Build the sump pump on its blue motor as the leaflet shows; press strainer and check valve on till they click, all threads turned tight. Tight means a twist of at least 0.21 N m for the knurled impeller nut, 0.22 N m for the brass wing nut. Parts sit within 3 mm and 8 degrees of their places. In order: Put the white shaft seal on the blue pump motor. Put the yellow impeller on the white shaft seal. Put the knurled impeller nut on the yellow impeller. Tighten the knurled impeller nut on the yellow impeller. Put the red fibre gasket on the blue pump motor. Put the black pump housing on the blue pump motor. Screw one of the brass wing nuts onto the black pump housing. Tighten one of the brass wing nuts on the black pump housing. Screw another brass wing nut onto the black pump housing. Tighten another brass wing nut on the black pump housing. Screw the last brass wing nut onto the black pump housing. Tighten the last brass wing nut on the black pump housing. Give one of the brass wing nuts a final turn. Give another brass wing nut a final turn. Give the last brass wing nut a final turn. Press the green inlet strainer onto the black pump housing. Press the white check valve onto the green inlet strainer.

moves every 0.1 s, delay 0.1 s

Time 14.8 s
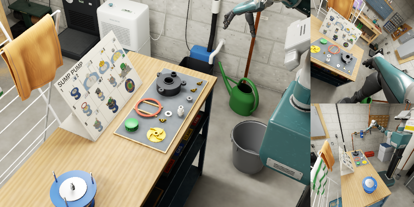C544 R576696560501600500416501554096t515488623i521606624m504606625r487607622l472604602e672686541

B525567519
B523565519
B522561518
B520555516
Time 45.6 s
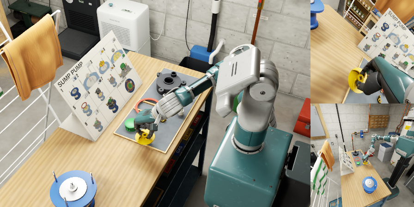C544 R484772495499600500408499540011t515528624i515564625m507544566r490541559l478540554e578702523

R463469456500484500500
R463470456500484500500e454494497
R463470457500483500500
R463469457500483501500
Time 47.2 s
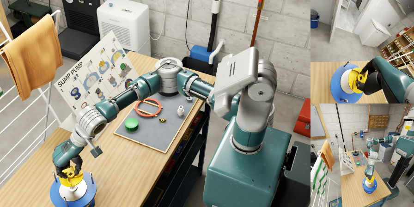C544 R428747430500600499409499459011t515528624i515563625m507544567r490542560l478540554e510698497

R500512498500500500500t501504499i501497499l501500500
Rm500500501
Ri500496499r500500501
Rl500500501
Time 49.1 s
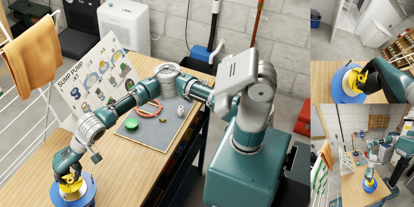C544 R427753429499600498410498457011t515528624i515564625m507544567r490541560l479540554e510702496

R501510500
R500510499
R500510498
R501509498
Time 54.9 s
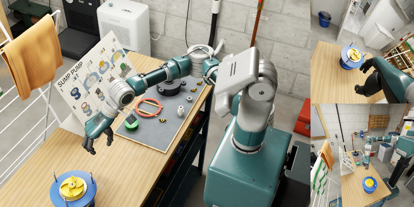C544 R454746463499600500416499446043t515518625i523577626m506575625r490541566l478539559e544698519

R542510549500495500500t500503499i500496499m500497499r500500499
R543511549500495499500t500502500i500499500m500499500r499500500
R542510550500495499500t500504500i500498500m500498500
R542510550500494499500t500507499i500496500m500497500r500500498l501500498
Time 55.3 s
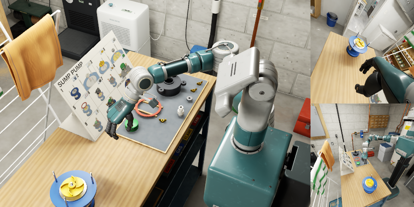C544 R469750481499600500419500441040t515519624i523574625m506573625r490540566l478539559e561698523

R542511550500495500500t500499500i501500500m500501500r500500501l501500500
R542511549500494500500t500498500i500502500r500500501
R542511549500495500500
R542510549500494500500i500501500
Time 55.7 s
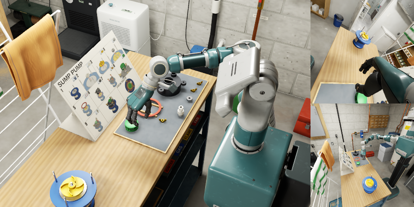C544 R485754501499600500424499435039t515520624i524574625m506574625r490540566l479539559e581698523

R543510549501494500500
R543510549501494499500
R542511549500495499500
R542511549500495500500
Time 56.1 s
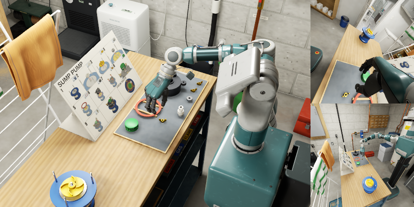C544 R504759524500600500429500429040t515520624i524574625m506574625r490540566l479539559e595695521

R542511549500495500500
R543510548501494500500
R542510548501494500500e498499502
R541511548501495500500
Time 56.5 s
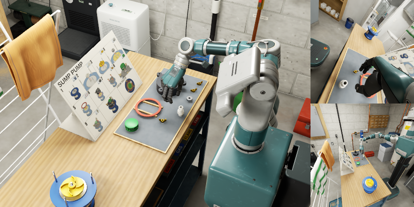C544 R519763542499600500434499425040t515520624i524574625m506574625r490540566l479539559e597695520

R537512544501496499500
R533517536500496499500
R524522526500496500500
R516526517
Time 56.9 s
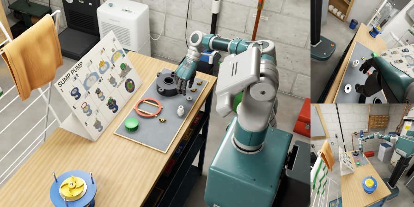C544 R534770561499600499439499421040t515520624i524574625m506574625r490540566l479539559e592698521

R508527508501499499500
R504525502
R501519498
R500512498
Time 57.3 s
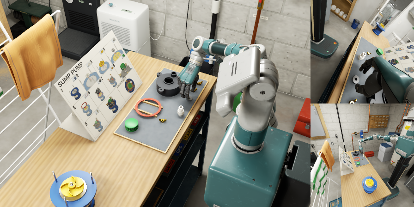C544 R536780563500600500440500420040t515520624i524574625m506574625r490540566l479539559e588702522

R500505498
hold
hold
hold
R500499498
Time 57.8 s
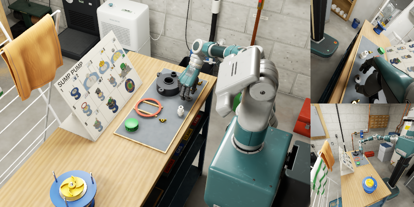C544 R536782563500600500439500420040t515520624i524574625m506574625r490540566l479539559e587703521

hold
R499499498
R499498498
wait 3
R501499498
R502500498
R502501499
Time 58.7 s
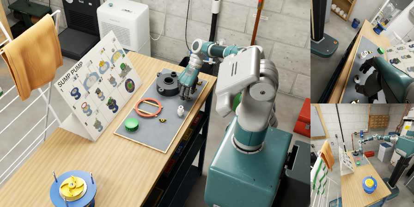C544 R535782563500600500439500420040t515520624i524574625m506574625r490540566l479539559e586703522

R502502499
R501504499
R502505498
R501506498
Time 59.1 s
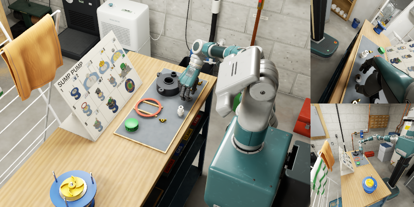C544 R536783564500600500439500420040t515520624i524574625m506574625r490540566l479539559e586704522

R501506498
R500505498
R501503499
hold
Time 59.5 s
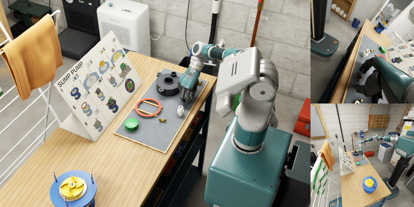C544 R536786564500600500439500420040t515520624i524574625m506574625r490540566l479539559e585705521

hold
hold
Rt500505500i500495500m500495500
Rt500511500i500489500m500489500
Rt500504500i500498500m500498500
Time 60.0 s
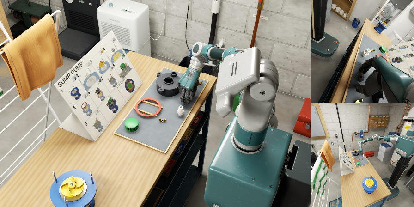C544 R536786564500600500439500420034t515522624i524572625m506572625r490540566l479539559e585706521

Ri500499500m500499500
Rt500503500i500496500m500496500
Rt500503500i500497500m500497500
Rt501507499i499496499m500496499r500500498l500500498
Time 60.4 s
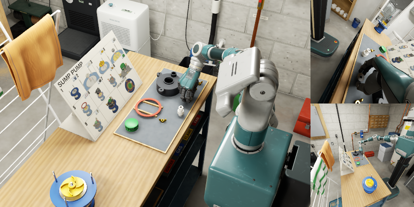C544 R536786564500600500439500420024t515527624i524566626m506566626r490540566l479539559e585706521

Rt501509497i499496498m500496498r500500497
Ri499496499r500500497l501500497
Rt500509498i500495499m500495499r500500497
Rr500500497l501500498
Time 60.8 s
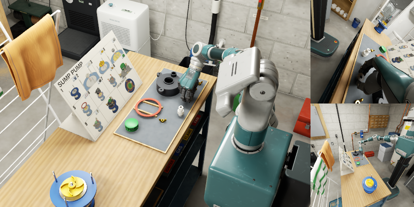C544 R536786564500600500439500420021t515529624i524566625m506565625r490540563l479539557e585706521

Ri499494499r500500497l500500498
Ri499495499r500500497l500500498
hold
R500495498t501509498r500501497l500501498
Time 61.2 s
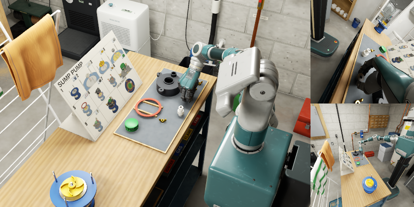C544 R536786564500600500439500420021t515529624i524565625m507565625r490540560l479540554e585706521

R500490498
R501481498
R500474497r500501499l500501498
R496469493500499500500
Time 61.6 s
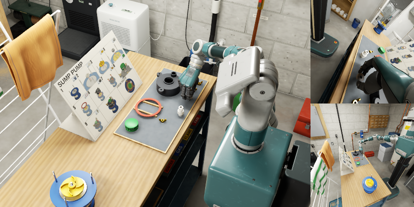C544 R536780564500600500440500420021t515529624i524565625m507565625r490541557l478541552e588703521

R491468487500498500500
R483472477500496500500r499501499
R475477468500494500500
R467482459500492500500e502491500
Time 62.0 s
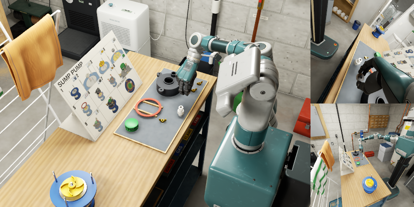C544 R532770558500600500443500418021t515529624i524565625m507565625r490542556l478541551e592699521

R463485454500492500500
R461486451500491500500
R461488450499491500500
R460487450499491501500
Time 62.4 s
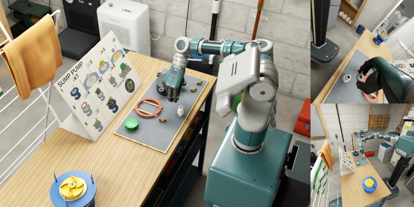C544 R517765540500600501453501412021t515529624i524565625m507565625r489542556l478541551e592696521

R459487450499491501500
R460487450500491500500
R460487449500491500500
R460487450500491500500e467503503
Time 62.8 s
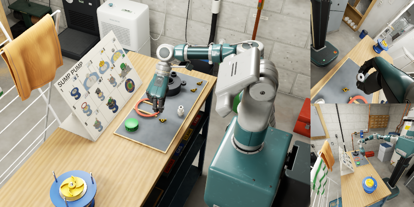C544 R499759518500600500466500406021t515529624i524565625m507565625r489542556l478541551e581699523

R460486450500491501500e463502502
R460487450500491501500e460503500
R460487449500491500500e456503498
R460487450500491500500e452504495
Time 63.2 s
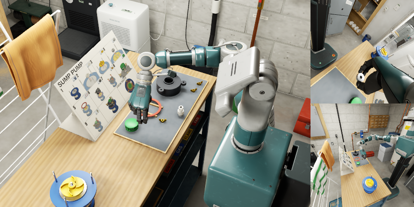C544 R485755501499600500476500403021t515529624i524565625m507565625r489542556l478541551e570699523

R461487450500491500500e450503492
R461487450499491501500e449502489
R461488450500491501500e448499486
R461487450500491500500e448498482
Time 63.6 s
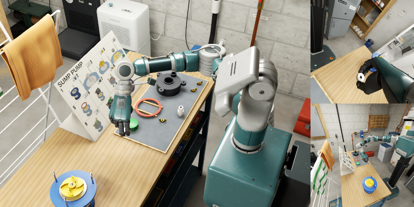C544 R469750481500600500489500401021t515529624i524565625m507565625r489542556l478541551e550700520

R461486450500491500500e446498477
R461488450500490500500e445496472
R460489449500491501500
R460491449500491501500
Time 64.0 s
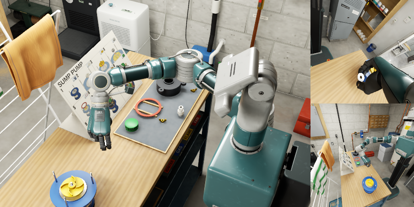C544 R453745461500600500502500400021t515529624i524565625m507565625r489542556l478541551e528699511

R461493449500491501500
R462496450500491501500e452497453
R463499452500491500500e456495448
R468505458500493500500
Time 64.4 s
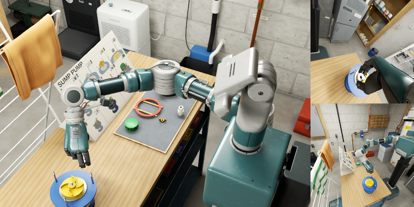C544 R437743442500600500514500401021t515529624i524565625m507565625r489542556l478541551e508698495

R475511466500494501500
R484517478500496501500
R492519488t502509498m499495498r500501500
R497517495
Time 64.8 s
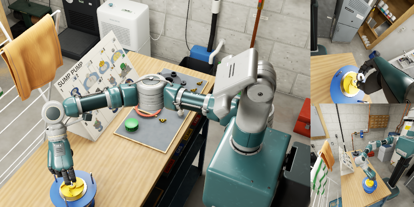C544 R427749429500600500522500402021t515529624i524565625m506565625r490542556l478541551e496700475

R500512498
R501505499
hold
hold
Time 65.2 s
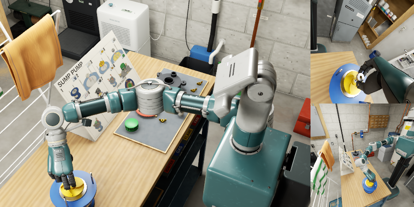C544 R427752429500600500522500402021t516529624i524565625m506564625r490543556l478541551e496701475

hold
hold
R502500500
hold
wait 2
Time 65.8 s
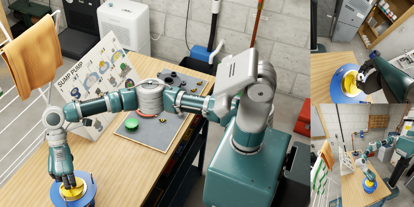C544 R427753430500600500522500402021t516529624i524565625m506564625r490543556l478541551e496702475

R501500499
hold
R500500500501500500500t500509498m500497499
R500501500
R499501500
R500502501501500500500
R500503501
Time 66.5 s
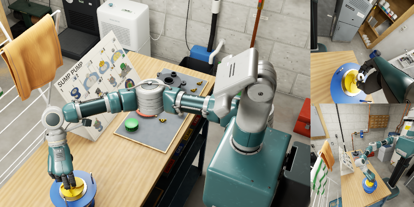C544 R427753430500600500522500402021t515529624i524565625m506564625r490543556l478541551e496702475

R500504500
R500505499
R501505499
R501504499
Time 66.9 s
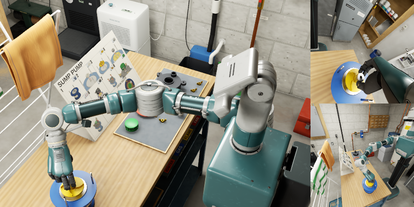C544 R426755431500600501522501402021t515529624i524565625m506564625r490543556l478541551e495702474

R501502499
hold
R501500499
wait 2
R501500499500512500500t500514496i499493498m500494497e505500512
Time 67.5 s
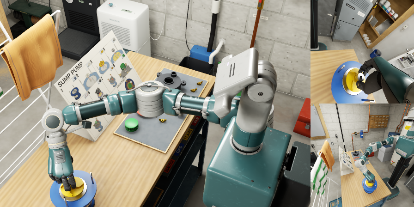C544 R426756431500600501522501402021t515529624i524565625m506564625r490543556l478541551e495703474

R501500499500525500500t500516495i499492498m500493497
R502499500500540500500t501517495i499491498m500492497
R501499500500549501500e528491544
R501499500500550501500
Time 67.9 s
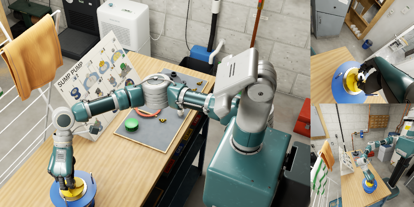C544 R427756431500600501474501403019t513530624i525564625m506564625r490543556l478541551e503702488

R501499500500545501500e517476526
R501499499500541501500
R500499499500539501500
R500499499500537501500
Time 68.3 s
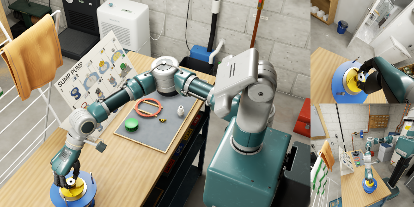C544 R427756430500600500425500433019t513530624i525564626m506564625r490543556l478541551e508692495

R500499499500536500500
R500500499501537500500
R500500499501542500500t504516495
R501499499501547501500
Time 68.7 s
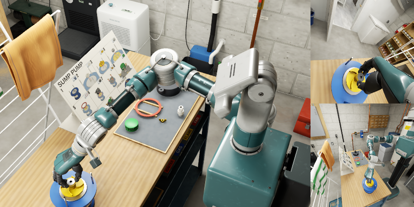C544 R427756430500600500404500471019t514530624i525564626m506564625r490543556l478541551e507687494

R501499498500553501500
R500499498500558501500
R500499497500562500500
R501499497501563500500t501516495m500493497e475535453
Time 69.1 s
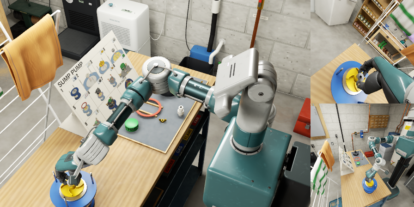C544 R427756430500600500415500552019t515529624i525564626m506563625r490543556l478541551e498690482

R501499497500558500500t501508498i499496499m500497499
R501499498500550500500t501500500i500501500m500500499
R502499498500530500500t501499500i500501500m500501500
R502499498500506499500t501499500i500502500m500501500
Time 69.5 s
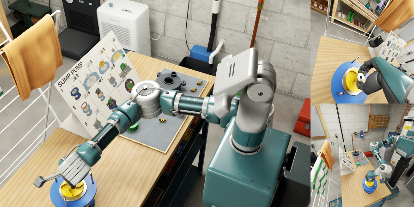C544 R427756430499600500463499593022t514528624i525565626m506565625r490543556l478541551e493699469

R501499499500478499500t501498500i500502500m500501500e505492516
R501498500500457500500t501496500i500503500m500502500
R501498501500444500500t500496500i499504499m500504499r500500503l501498502
R501499501500439499500m500504499r500498506l501498505e527490550
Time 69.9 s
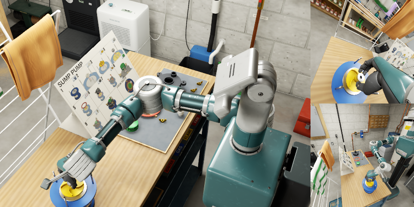C544 R427756430500600500426500567029t515525624i525569626m506569625r490543557l478541551e497697478

R500500501500438499500m500502500r500499504l500499504
R500500501499439500500t500499500r500497504l500501504e528493540
R500500500499444500500r500498504l500500504e522490529
R500499500499452500500i500499500l501499504
